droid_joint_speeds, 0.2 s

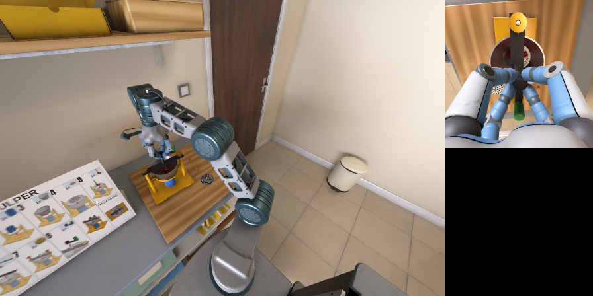R joints 72 -92 28 57 23 92 47, 540 -32 248, 6 3 -100, 64 -77 1, 19, tips 0 -16 158, 19 0 157, 0 22 157, -18 0 157. Torso joints 581. Base. Camera 0 105 701, 54 -52 -66, -70 -72 0

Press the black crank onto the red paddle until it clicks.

[0.16, -0.17, 0.12, -0.11, 0.09, -0.01, -0.08, 0.98, 0.000, 0.000, 0.000, 0.000, 0.000, 0.000, 0.000, 0.000, 0.000, 0.000, 0.000, 0.000, 0.000, 0.000, 0.000, 0.00]
